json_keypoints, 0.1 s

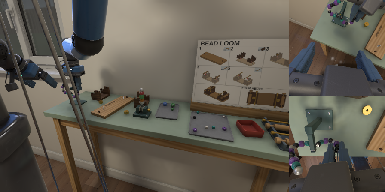R 521 37 934, 0 0 -100, -24 -97 0, 12. L 372 127 1008, 67 -15 -73, -22 -98 0, 94. Base. Camera -312 -246 1197, 92 -10 -37, -11 -99 -2
{"right": {"points": [521.1, 37.4, 1053.8, 525.0, 52.6, 933.8, 517.1, 21.3, 933.9]}, "left": {"points": [291.8, 144.9, 1095.0, 359.5, 71.2, 1007.7, 384.3, 182.5, 1007.3]}, "base": [0.0, 0.0, 0.000]}

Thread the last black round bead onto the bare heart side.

{"right": {"points": [521.2, 37.5, 1053.6, 526.6, 59.0, 933.5, 515.6, 15.1, 933.6]}, "left": {"points": [291.8, 144.9, 1095.1, 359.5, 71.1, 1007.7, 384.2, 182.4, 1007.4]}}
